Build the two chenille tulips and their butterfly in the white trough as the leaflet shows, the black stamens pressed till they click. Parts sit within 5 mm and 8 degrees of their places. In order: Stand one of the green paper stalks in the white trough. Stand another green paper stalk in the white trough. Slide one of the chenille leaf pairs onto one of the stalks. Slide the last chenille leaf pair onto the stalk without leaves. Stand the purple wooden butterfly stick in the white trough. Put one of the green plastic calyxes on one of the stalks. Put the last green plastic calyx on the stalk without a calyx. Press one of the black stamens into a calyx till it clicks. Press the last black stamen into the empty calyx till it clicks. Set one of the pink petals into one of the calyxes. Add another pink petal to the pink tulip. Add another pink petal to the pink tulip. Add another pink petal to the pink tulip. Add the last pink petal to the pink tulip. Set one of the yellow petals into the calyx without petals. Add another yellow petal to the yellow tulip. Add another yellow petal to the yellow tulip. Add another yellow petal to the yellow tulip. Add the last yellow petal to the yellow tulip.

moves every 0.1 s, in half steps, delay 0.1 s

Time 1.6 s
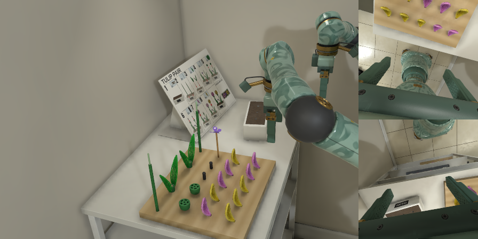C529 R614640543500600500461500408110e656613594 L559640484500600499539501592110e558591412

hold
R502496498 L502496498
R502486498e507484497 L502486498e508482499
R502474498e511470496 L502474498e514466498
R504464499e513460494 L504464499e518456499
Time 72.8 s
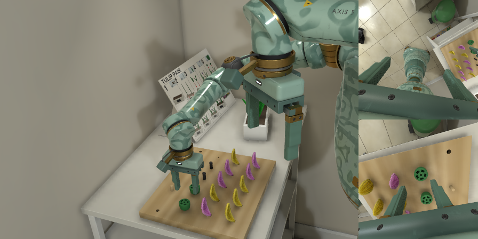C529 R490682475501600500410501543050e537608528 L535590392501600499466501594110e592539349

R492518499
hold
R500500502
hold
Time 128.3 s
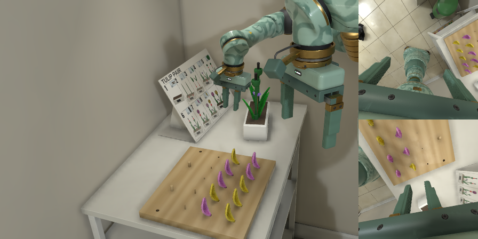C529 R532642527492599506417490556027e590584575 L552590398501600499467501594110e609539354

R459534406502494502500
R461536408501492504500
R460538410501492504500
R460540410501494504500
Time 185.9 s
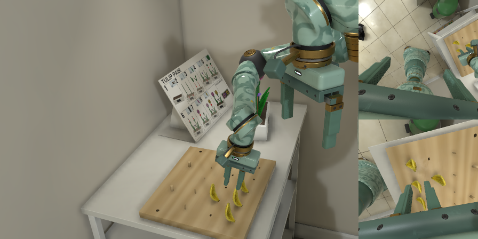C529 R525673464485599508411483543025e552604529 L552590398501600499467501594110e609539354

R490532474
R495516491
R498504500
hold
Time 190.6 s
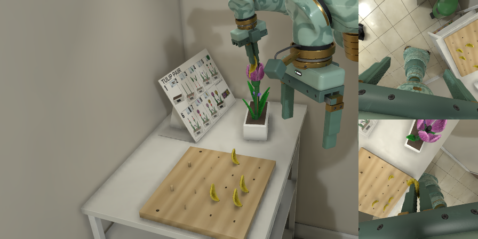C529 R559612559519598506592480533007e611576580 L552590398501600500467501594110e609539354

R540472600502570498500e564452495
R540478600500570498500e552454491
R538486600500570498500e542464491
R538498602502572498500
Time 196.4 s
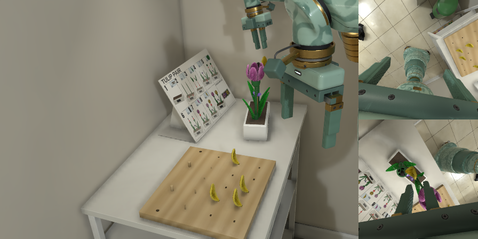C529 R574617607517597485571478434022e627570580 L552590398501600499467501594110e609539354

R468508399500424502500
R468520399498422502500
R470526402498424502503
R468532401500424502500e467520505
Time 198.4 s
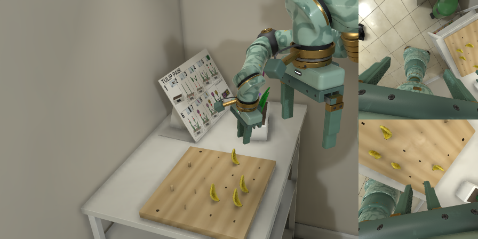C529 R538658502493598518459481589025e569599558 L552590398501600499467501594110e609539354

R471560410498436500500
R474560416498440500500
R476556427498446502500
R482546448500462502500
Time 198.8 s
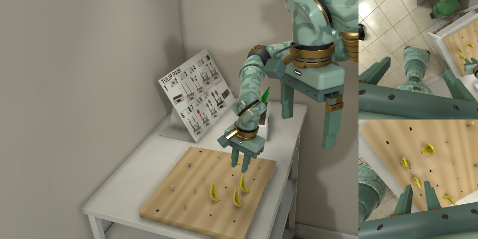C529 R532672482487598512422482560025e560607544 L552590398501600499467501594110e609539354

R491534470500478502500
R496516489498490502500
R500504498
hold
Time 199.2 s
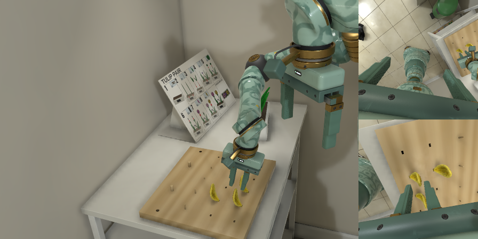C529 R530679474484598508412482543025e558611537 L552590398501600499467501594110e609539354

hold
R497514504
R495530505500502500500
R495540505
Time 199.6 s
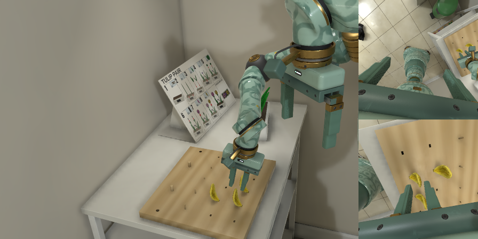C529 R529680475484598508412482543025e558612537 L552590398501600500467501594110e609539354

R495540505498502500500
R497532504
R498518502
R500508502
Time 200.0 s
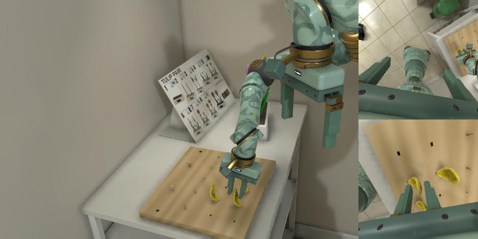C529 R528689476485599507412483545025e560616537 L552590398501600500467501594110e609539354

hold
hold
R500498500500500500482
hold
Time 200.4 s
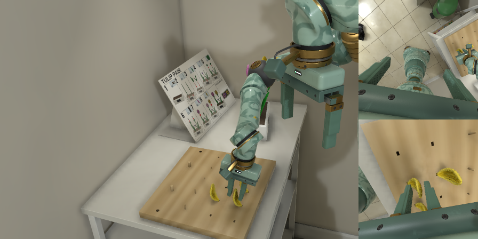C529 R528690476484599507412483545025e560616537 L552590398501600500467501594110e609539354

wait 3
R502500500500500500497
hold
hold
R502478500
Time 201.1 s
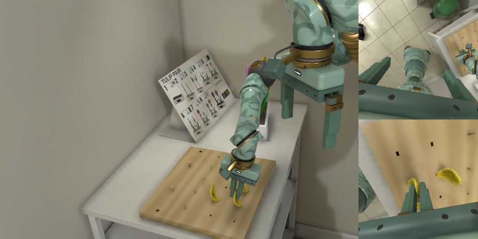C529 R528690476484598507412483545007e560616537 L552590398501600500467501594110e609539354

R502452500
R505422509500504500500
R508404524500512500500
R515404543500520498500
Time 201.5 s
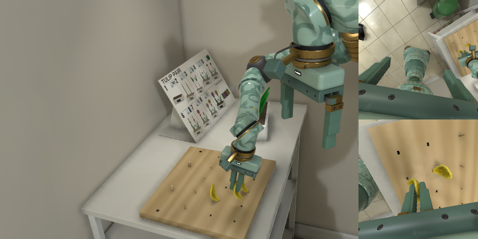C529 R528680477484598507413482546007e559611539 L552590398501600500467501594110e609539354

R521410558500526498500
R525416569500532500500
R528422576500536500500
R531426582502538498500
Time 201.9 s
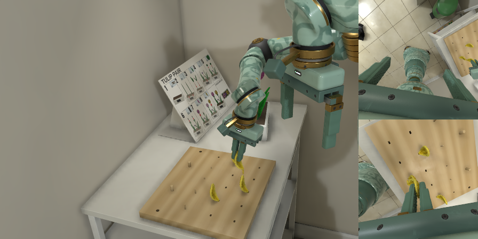C529 R532660488485598510423482561007e563600551 L552590398501600500467501594110e609539354

R530430584502538498500
R530434586502540500500
R533436591502542500500
R533438591500542498500
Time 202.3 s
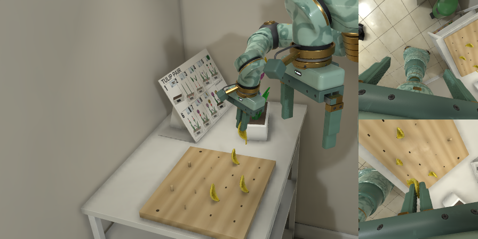C529 R539645506488598514443482580007e574591564 L552590398501600500467501594110e609539354

R533442591500542498500
R535444593502542498500
R535446593502544498500
R535446595502544498500
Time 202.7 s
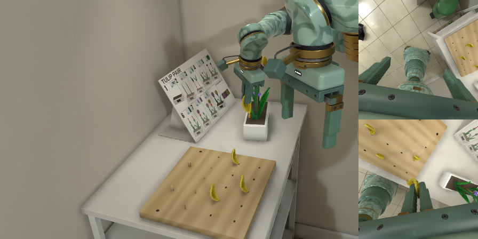C529 R546632526494598517471482594007e591583575 L552590398501600500467501594110e609539354

R536448597502544498500
R536452597502546500500
R538454598500546500500
R538458598500546498500
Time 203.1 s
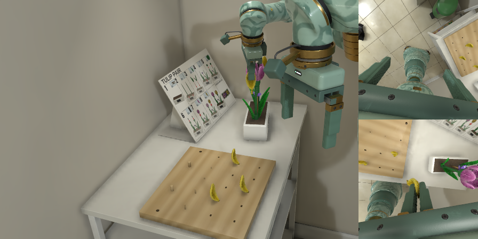C529 R553621547500598519504481598007e609578580 L552590398501600500467501594110e609539354

R538460598502546498500
R538462600502546498500e562460494
R538464600502546498500e556456491
R538468600502548498500
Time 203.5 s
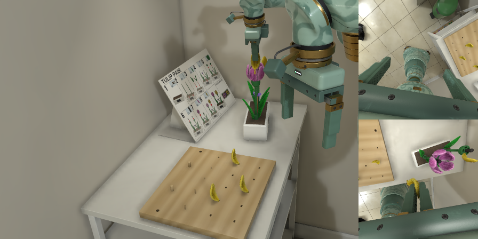C529 R561612568507598518536481591007e625571581 L552590398501600500467501594110e609539354

R538472602502548498500
R539480604502548498500
R539486604502548498500
R539496604502550498500
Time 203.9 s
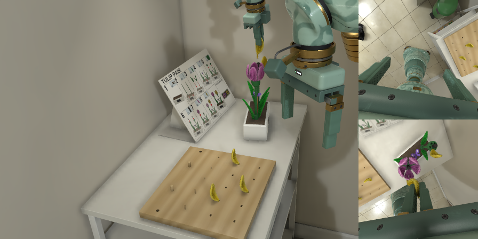C529 R570606590514598514566480572007e632565579 L552590398501600500467501594110e609539354

R538510600502548498500e498508502
R535534593502544498500
R529558580504538499500
R519576554504524499500
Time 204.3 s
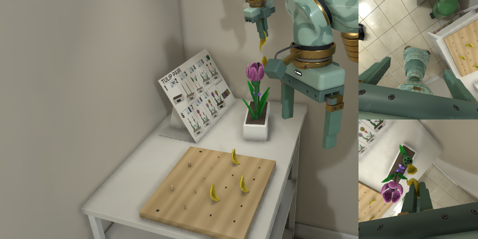C529 R578609612519598508587479545007e632566579 L552590398501600500467501594110e609539354

R510582526502512498500
R503564509502504500500
R500538502
R502520500
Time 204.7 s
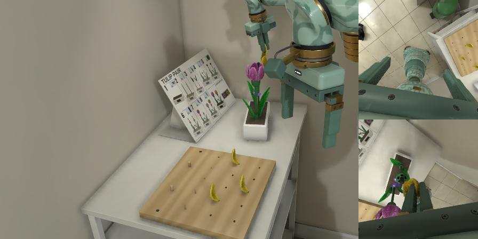C529 R580625619521598507592478534007e631574581 L552590398501600500467501594110e609539354

R502510500e504512501
Re500510502
hold
hold
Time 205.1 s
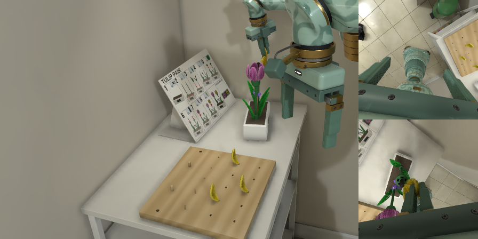C529 R580628619520598507592479534007e632576581 L552590398501600500467501594110e609539354

hold
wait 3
R498502500500502500500
R496504499500504498500
R496506497500504498500
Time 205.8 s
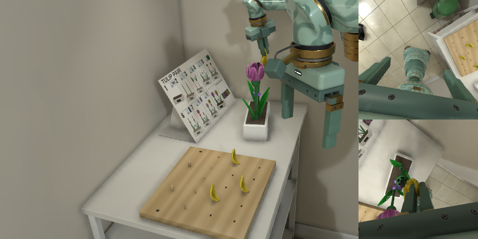C529 R580628619520598507592478533007e632576581 L552590398501600500467501594110e609539354

R498508498500504500500
R501508496
R501508496
R500506498
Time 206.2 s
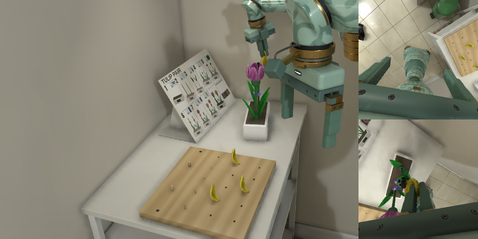C529 R580630619521598507593478531007e631577581 L552590398501600499467501594110e609539354

R500506500
R500508500
R502508500
R502508500
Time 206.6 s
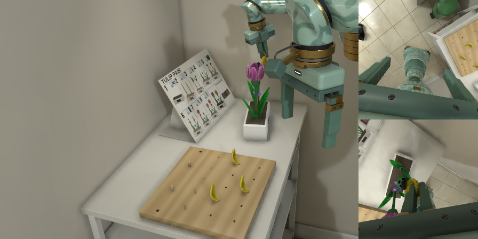C529 R579632619521598507593478531007e631578581 L552590398501600500467501594110e609539354

R500508500
R500508500
R500508500
hold
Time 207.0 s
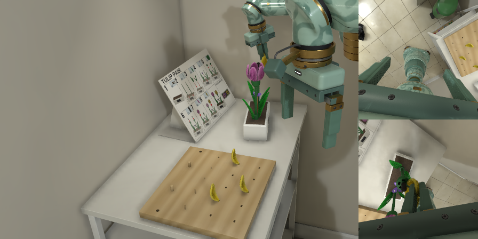C529 R579634619521598507593478531007e631579581 L552590398501600500467501594110e609539354

hold
hold
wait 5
R502500500500500500515
hold
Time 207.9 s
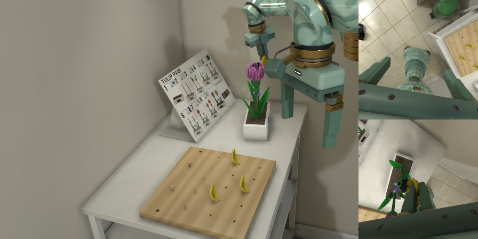C529 R579634619521598507593478531012e631579581 L552590398501600500467501594110e609539354

hold
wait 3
R494476497
R489452494
R486428486
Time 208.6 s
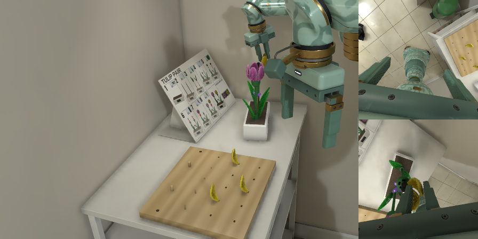C529 R579632619521598507593478531022e631578581 L552590398501600499467501594110e609539354

R482416473498504502500
R471434444497510506500
R459464416499514508500
R454490401499516508500
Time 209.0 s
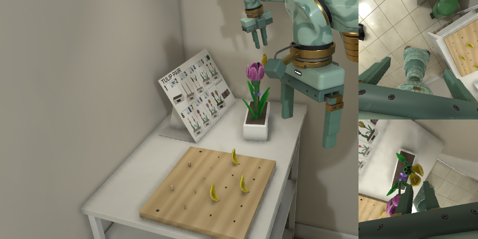C529 R574617612519598505594480528022e629570580 L552590398501600499467501594110e609539354

R453506397497516508500
R451518396497516508500
R453524397497516508503
R452528399499516508500
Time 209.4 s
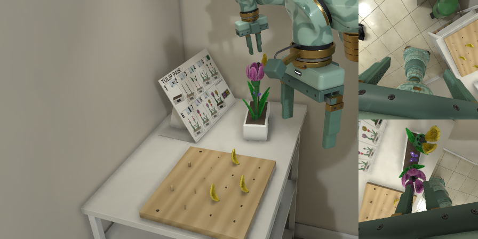C529 R564617590514599503598486516022e627574581 L552590398501600499467501594110e609539354

R452532401499516508500
R454536401499518508500
R454538403498516510500
R454540403500516510500
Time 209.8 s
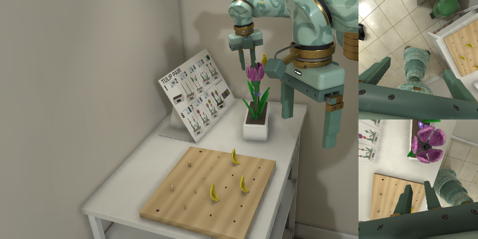C529 R554625568508600501600492504025e619581582 L552590398501600499467501594110e609539354

R455542403501516508500
R455542405500516510500
R453544405500514510500
R453546405500514510500
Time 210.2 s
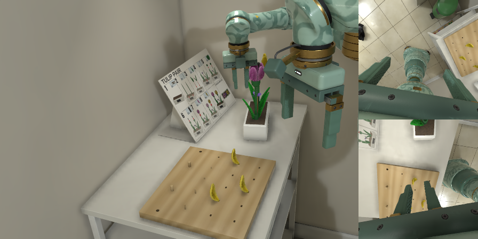C529 R544634547502600501600498492025e606585580 L552590398501600499467501594110e609539354

R455548405500516510500
R455550405500516510500
R457552408500514510500
R457554408500514510500e417502453
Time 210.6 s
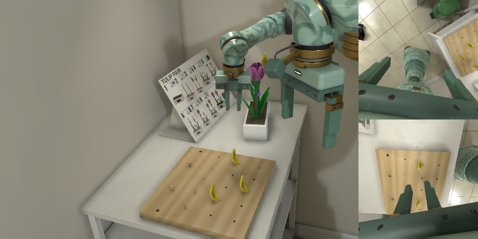C529 R534644527496600502598505480025e589584574 L552590398501600499467501594110e609539354

R457554408500514510500e418502446
R456554409500514510500e418506435
R458558412501514508500e425518430
R458560414503514509500e429524425
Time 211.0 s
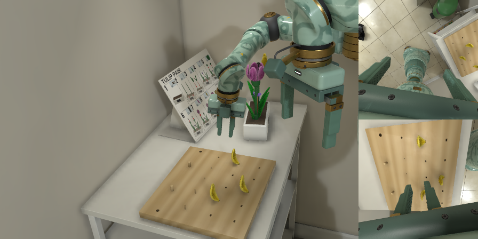C529 R525657507490599504595510470025e571585562 L552590398501600499467501594110e609539354

R461562416503514509500e436530420
R464564423501512508500
R469562432501510508500
R479552454501508506500
